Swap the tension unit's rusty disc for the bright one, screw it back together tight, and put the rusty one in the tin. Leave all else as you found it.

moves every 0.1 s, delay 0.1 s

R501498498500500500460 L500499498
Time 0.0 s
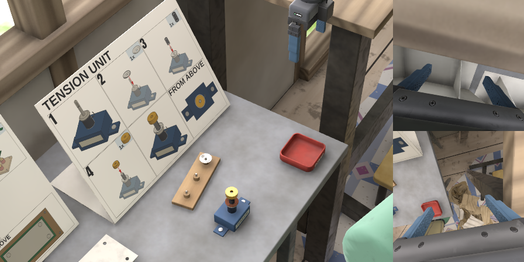C546 R554731530500600500559500581110e679689513 L378729454500600500559500581110e405691331

R499499495500503500460
R496500490500507500460 L501499499
R490501479500515500465
R484503467500525500500
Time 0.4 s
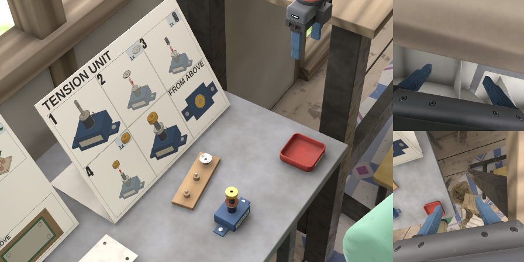C546 R552732528500600500565500576060e678687513 L378729454500600500559500581110e405691331

R479504458501532500500
R476505452500536500500
R474505450500538501500
R474506450500539501500e459441484
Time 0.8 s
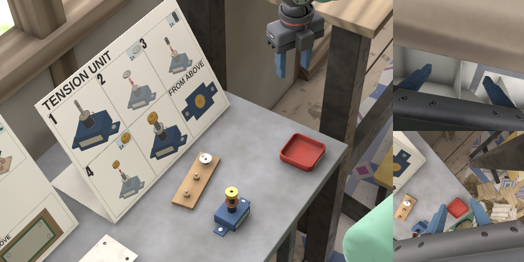C546 R543734511501600500592499538050e670668509 L378729454500600500559500581110e405691331

R474506450500539501500e454441481
R474505450499539501500e450443478
R474506449499540501500e446446476
R474506450500539501500e448467489 L500498498
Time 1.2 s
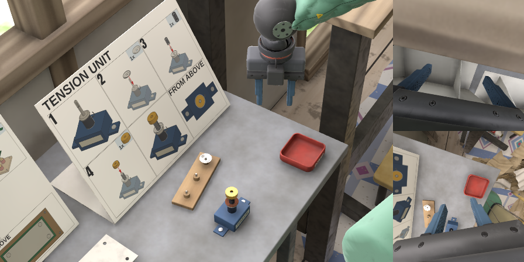C546 R531738491501600500598499482050e653643500 L378729454500600500559500581110e405691331

R474506450500539501500e451490509
R474507450499540501500e451504520
R474506450499540501500e447506521
R474506449499539501500e444508519
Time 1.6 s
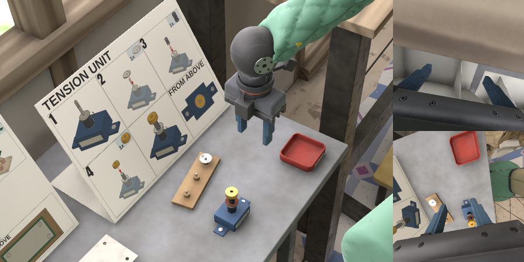C546 R520741471501600500573500432050e634634499 L378729454500600500559500581110e405691331

R474505450500538501500e443508517
R477505455500535501500e445508513
R482504463499528501500e453509512
R488502475499519501500e466512512
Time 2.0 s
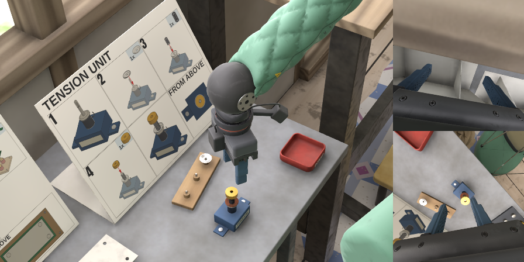C546 R509744452501600501529501404050e612636505 L378729454500600500559500581110e405691331

R493500487499510501500e479512510
Re489508507
R500498498
hold
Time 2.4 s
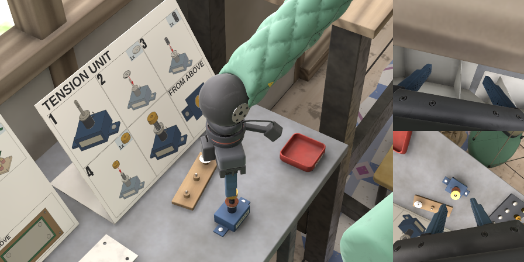C546 R506744447500600500517500401050e605639508 L378729454500600500559500581110e405691331

hold
hold
hold
R501497499
hold
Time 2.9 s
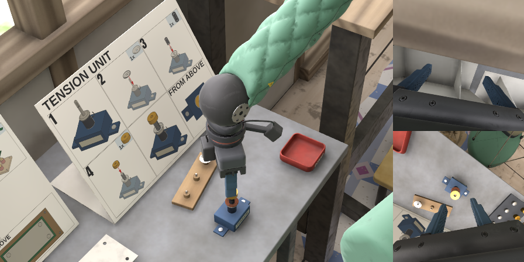C546 R506744447500600500517500401050e605639508 L378729454500600500559500581110e405691331

hold
hold
R501500499500501500490
R501503500e492509507
R502508501e491516513
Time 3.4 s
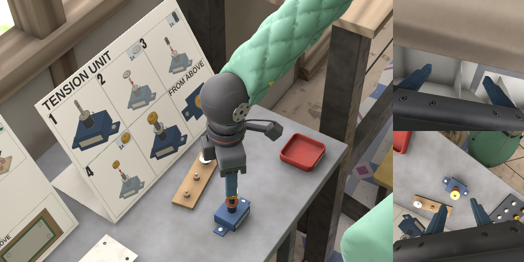C546 R506744447500600500516500401049e605638508 L378729454500600500559500581110e405691331

R504515503e490523519
R505519504e490521516
R504519503e489516512
R503515501e488517512
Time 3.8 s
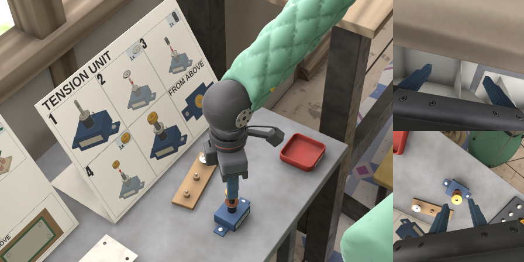C546 R507750448500600500516500401040e604645513 L378729454500600500559500581110e405691331

R502511499e489520514
R501509499e489518512
Re492513508
R500500499
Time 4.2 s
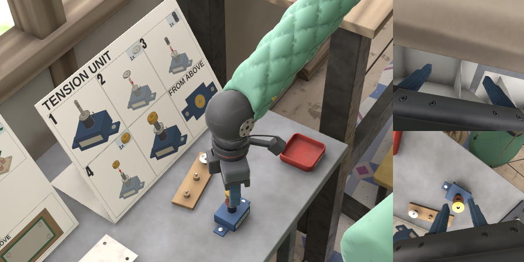C546 R508756449500600500516500401040e601652518 L378729454500600500559500581110e405691331

hold
hold
R500499499501500500472
R500499499
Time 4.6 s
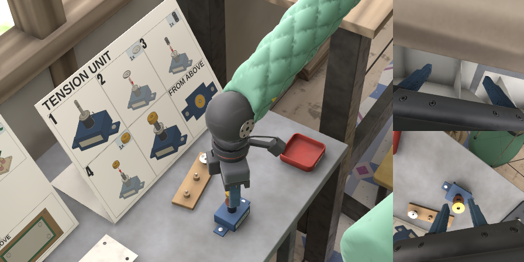C546 R508757449500600500516500401040e601653519 L378729454500600500559500581110e405691331

hold
hold
R501498499500497500500
R501498499500484500500
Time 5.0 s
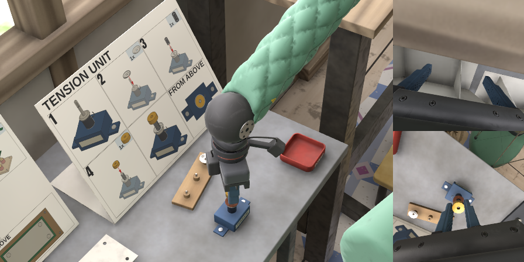C546 R508757449500600500516500401024e601652518 L378729454500600500559500581110e405691331

R501498499500469500500
R501498499500458500500e495521514
R501498499500449500500
R501498499500447500500e494524514
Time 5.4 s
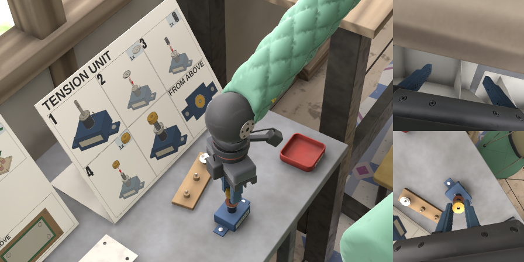C546 R508757449500600500553500415024e601656521 L378729454500600500559500581110e405691331

R501498499500446500500
R501498499500445500500e494523512
R501498499500446500500
R501498499500445500500e494521510
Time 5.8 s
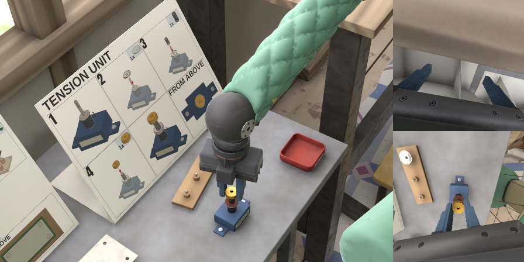C546 R508757449500600500597500477024e600664526 L378729454500600500559500581110e405691331

R501498499500446500500
R501498499500445500500e494520508
R501498499500447499500e494520509
R501498499500446499500
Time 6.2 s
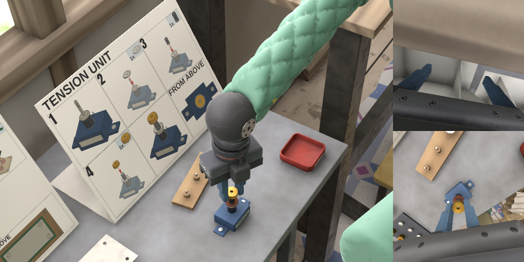C546 R508757449500600500585500553024e600671530 L378729454500600500559500581110e405691331

R501498499500445500500e494517507
R501498499500445500500
R501498499500447500500
R501498499500452500500e497498498
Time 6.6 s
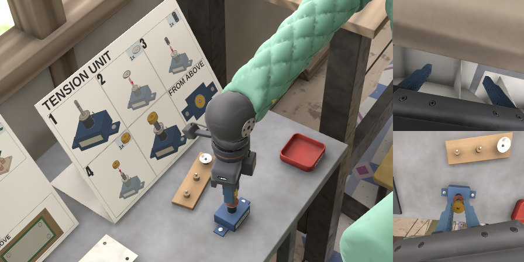C546 R508757449500600500521500598024e599677532 L378729454500600500559500581110e405691331

R501498499500460500500e500482492
R501498499501477500500
R501498499501492500500
hold
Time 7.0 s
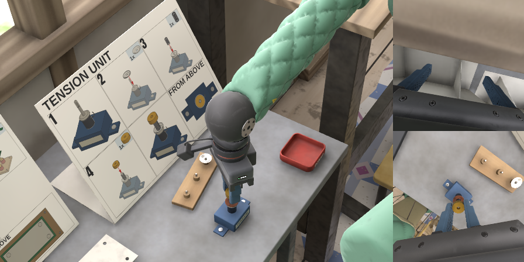C546 R508757449500600500467500594024e600673530 L378729454500600500559500581110e405691331

hold
R501498499500501500510
R501498499500501500508
hold
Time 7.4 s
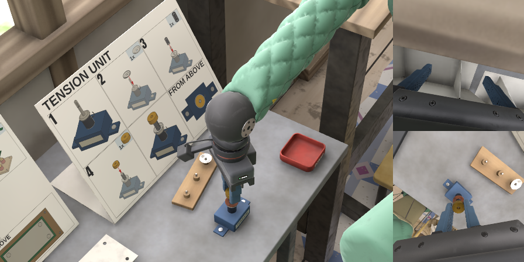C546 R508757449500600500465500594024e600673530 L378729454500600500559500581110e405691331

hold
R500499499500503500500
R500499499500516500500
R500499498500531500500
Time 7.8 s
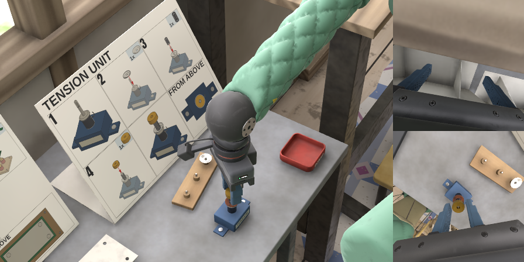C546 R508757449500600500470500595032e600673530 L378729454500600500559500581110e405691331

R500498498500543500500
R500498499500551500500e497487493
R501498499500554500500
R501499499500555500500e496486492
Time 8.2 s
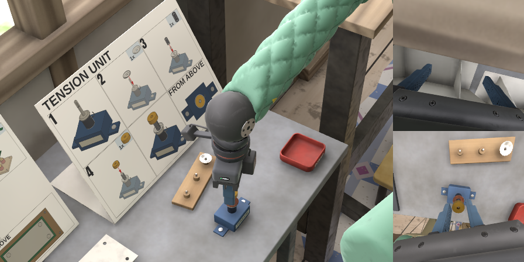C546 R508756449500600500534500594032e600667527 L378729454500600500559500581110e405691331

R501499499500556500500
R500498499500555500500e496485490
R500498498500554500500
R500498498500555500500e496483489
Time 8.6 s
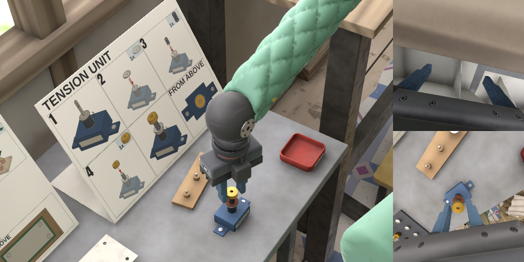C546 R508756449500600500591500540032e601659523 L378729454500600500559500581110e405691331

R501498499500555500500
R501499499500555500500
R500499499500556500500e494479484
R500498499500554500500
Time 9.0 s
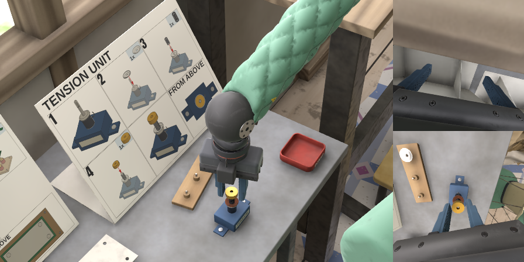C546 R508757449500600500592500461032e601650517 L378729454500600500559500581110e405691331

R500498499500554500500
R501498499500556500500e493475479
R501499499501554500500
R501499499501556500500e491474474
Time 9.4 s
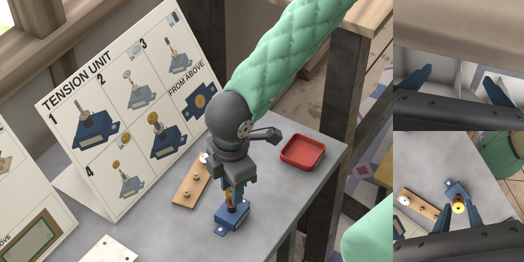C546 R508756449500600500536499407032e601639508 L378729454500600500559500581110e405691331

R500498499500554500500
R500498499500555500500e492486484
R500498499500556500500e492496496
R501499499500554500500e493503503
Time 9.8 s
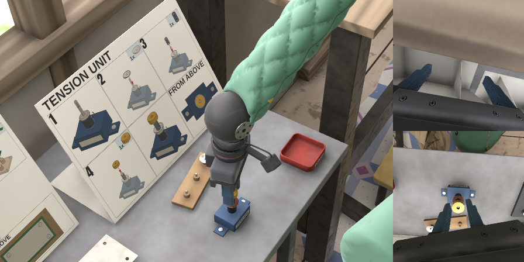C546 R508756448500600500457500410032e600629497 L378729454500600500559500581110e405691331

R501499500500554500500e493503503
R501499500501556500500e493503503
R501498499501554500500e493503503
R501498498500554500500e494505505
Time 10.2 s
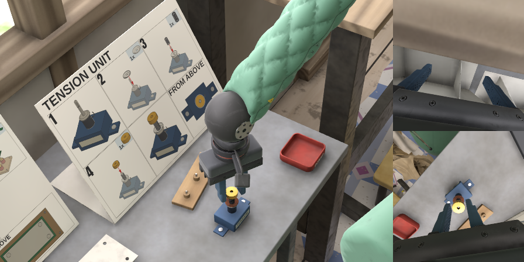C546 R508756449500600500405500468032e599628497 L378729454500600500559500581110e405691331

R500499499500548500500e495516517
R500499500500540500500e496528528
R501500500500524500500e496524524
R501499500
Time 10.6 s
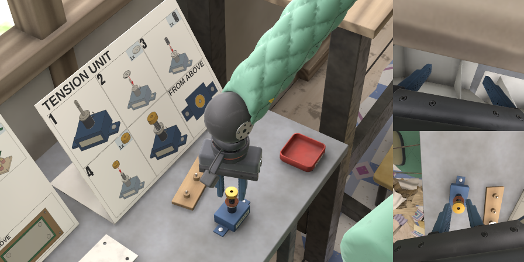C546 R508756449500600500405500531032e600633502 L378729454500600500559500581110e405691331

hold
R501498498500500500500
R501499498500500500481
hold
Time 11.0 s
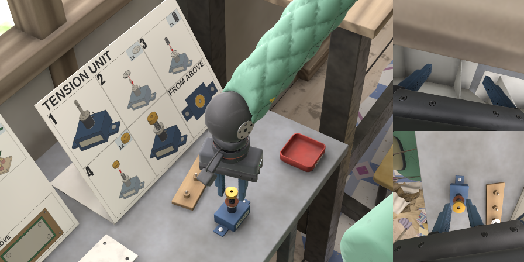C546 R508756449500600500406500534032e600636505 L378729454500600500559500581110e405691331

R500499500
hold
R501498499500497500500e494508508
R501498499500484500500e496528525
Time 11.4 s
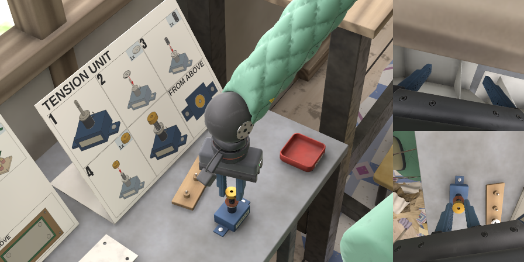C546 R508756449500600500406500533024e600636505 L378729454500600500559500581110e405691331

R501498499500468500500e496536531
R501498500500456500500
R501499499500448500500e495528522
R501499499500444500500
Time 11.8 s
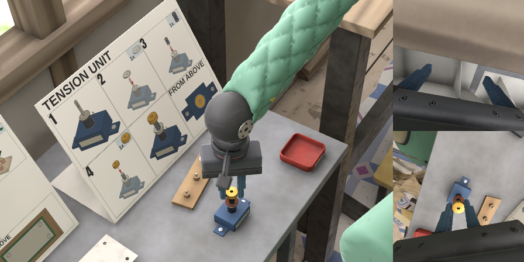C546 R508756449500600500401500485024e601646513 L378729454500600500559500581110e405691331

R500499499500443500500e494529521
R500499499500443500500
R500499499500444500500e495526518
R500499499500446500500
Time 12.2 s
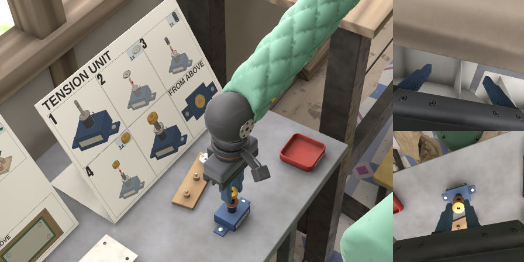C546 R508756449500600501444501417024e601656521 L378729454500600500559500581110e405691331

R500499499499449500500
R500499499499448500500
R500499499500446500500
R500499499500445501500
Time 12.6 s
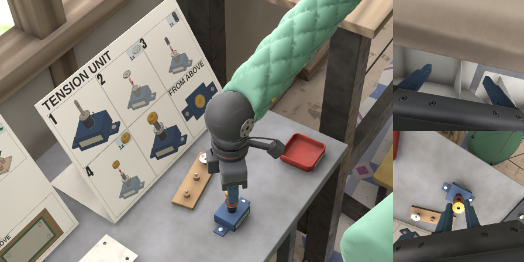C546 R508756449500600500518500402024e600663525 L378729454500600500559500581110e405691331

R500499499500444500500e495520511
R500499499500443500500
R500499498500444500500e494521510
R500499498500444500500
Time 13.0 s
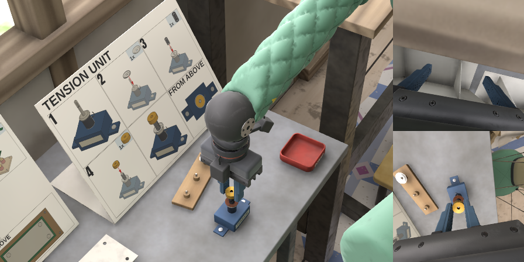C546 R508756449500600500584500446024e600669528 L378729454500600500559500581110e405691331

R501499498500444500500e495520509
R501499498500444500500
R501499499500445500500e494519508
R501499498500445500500
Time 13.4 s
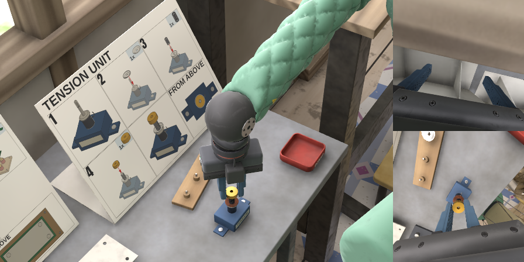C546 R508756449500600500597500524024e599676531 L378729454500600500559500581110e405691331

R501499498500444500500e494518507
R501499498500443500500
R501499499500444499500e494518506
R501499499500445499500
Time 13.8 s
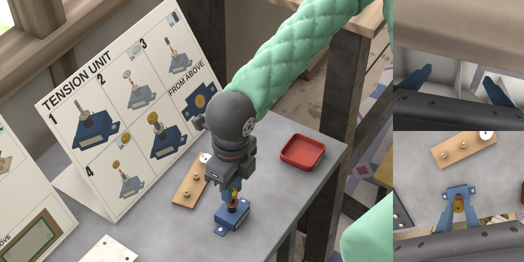C546 R508756449500600500548500588024e598681534 L378729454500600500559500581110e405691331

R501499499500448500500
R501499499500451500500e498492497
R501499499500458500500e501471489
R501499499501471500500e501470488
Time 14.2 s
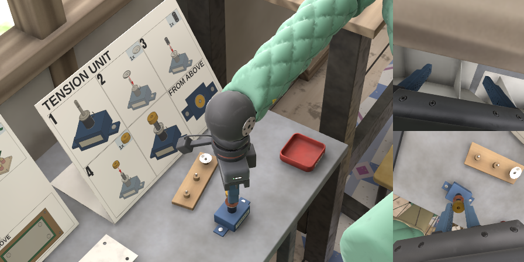C546 R508756449500600500477500597024e598683534 L378729454500600500559500581110e405691331

R501498499501487500500
hold
hold
R501498499500500499510
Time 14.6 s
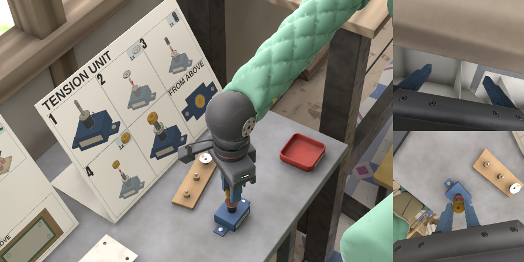C546 R508756449500600500459500591024e600675531 L378729454500600500559500581110e405691331

R501498499500500499508
hold
hold
hold
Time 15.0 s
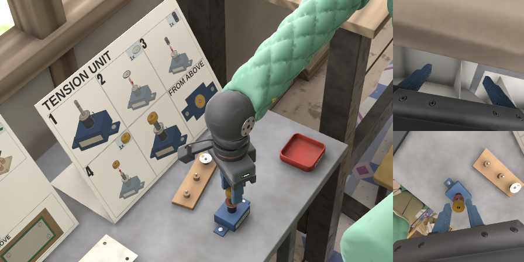C546 R508756449500600500459500591032e599675531 L378729454500600500559500581110e405691331

R500499499500510500500
R500499499500526500500
R500498498501540500500e496489495
R501498498501549500500
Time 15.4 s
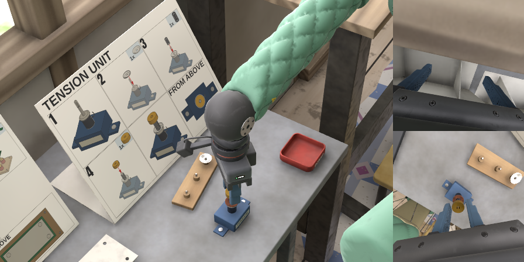C546 R508756449500600500482500598032e600673530 L378729454500600500559500581110e405691331

R501499499500555500500e499487494
R500499499500555501500
R500499499500555500500e497487493
R500498498500556500500
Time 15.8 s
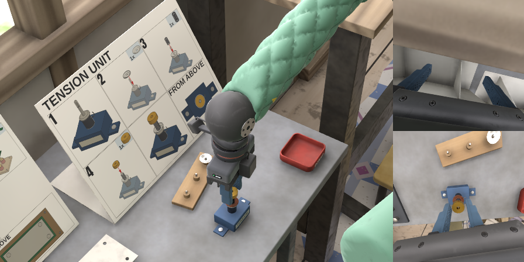C546 R508756449500600500557500582032e600666527 L378729454500600500559500581110e405691331

R501498499500555500500e498485491
R501498499500556500500
R501499499500556500500e496483489
R500498498500555500500
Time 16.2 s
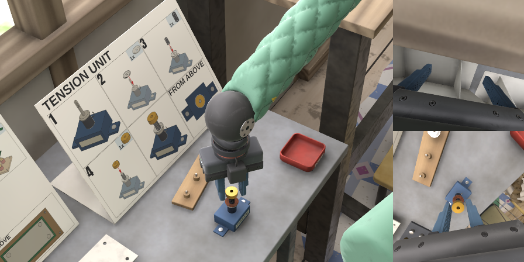C546 R508756449500600500599500515032e601658522 L378729454500600500559500581110e405691331

R500498499500556500500e496482487
R500498499501556500500
R500499499501556500500e495478485
R500498499500555500500
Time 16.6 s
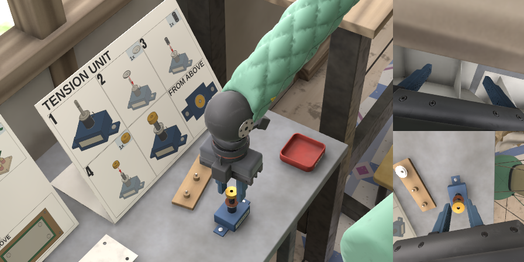C546 R508756449500600500578500438032e601649516 L378729454500600500559500581110e405691331

R501498499500555500500
R501499499500556500500e493474477
R501499498500557500500
R500499499501556500500e491473473
